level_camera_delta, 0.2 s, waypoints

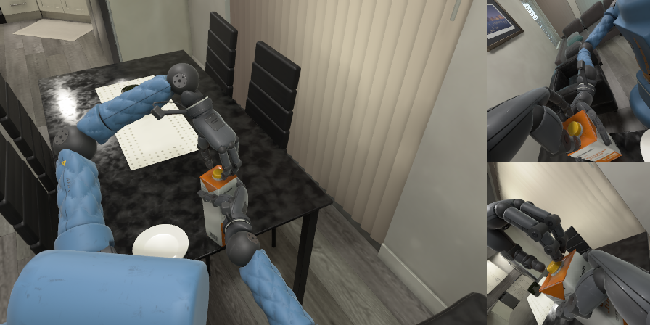R -83 652 692, -75 13 65, 66 3 75, 52, tips 13 13 125, 27 80 124, 6 81 124, -16 88 121. L -66 578 678, 0 100 0, -78 0 62, 38, tips 16 -20 124, 26 -74 124, 6 -74 125, -13 -40 66. Camera 1578, 0 64 77, 100 1 0

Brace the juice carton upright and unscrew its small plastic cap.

R502505501501500499485t497532496i498477496m500489497r501493500 L500511502500500500501t500500500i500500500m500500500r500500500
